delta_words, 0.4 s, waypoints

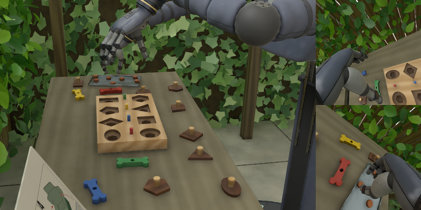R -178 524 1532, -2 100 -1, -100 -2 -10, 18, tips 15 24 125, 15 70 126, 7 43 74, -10 40 66, -22 39 59. L -86 322 1058, 0 100 0, 92 0 40, 96, tips 15 12 123, 21 -106 124, 4 -106 125, -13 -107 122, -28 -104 102. Base. Camera 594, 0 40 92, 100 -1 0

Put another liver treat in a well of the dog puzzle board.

R left 1 down 11 away 12 tipaway 1 cw 2 tipright 1 close 1t500500500i500500500m500500500r500500500l500500500 L right 0 tipaway 0 B500500500
